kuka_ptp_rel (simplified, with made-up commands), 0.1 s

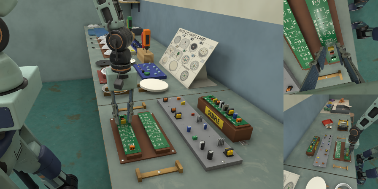R joints -32 36 -23 132 43 20 58, 374 64 49, 0 0 -100, -100 -4 0, 33. Torso joints 401. Base. Camera 304 -591 467, 18 88 -45, 98 -20 0

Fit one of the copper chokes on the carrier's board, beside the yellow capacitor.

PTP_REL {A1 -1.60, A2 -0.15, A3 -2.14, A4 -1.98, A5 -1.79, A6 2.66, A7 1.99}
